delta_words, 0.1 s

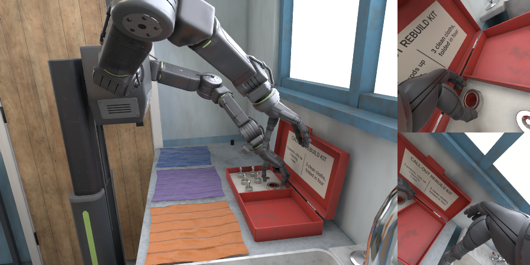R 206 230 641, 0 100 0, 100 0 10, 81, tips 13 -10 103, 18 89 104, 3 90 105, -11 90 102, -24 88 86. L 256 461 883, 0 100 0, -87 0 49, 53, tips 13 -6 105, 20 -71 105, 5 -73 105, -8 -34 55, -18 -33 50. Base. Camera 514, -1 28 96, 100 5 0

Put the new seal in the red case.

R right 0 tipaway 0 L left 2 up 33 away 1 tipaway 0 close 1t500500500i500500500m500501500l500500500
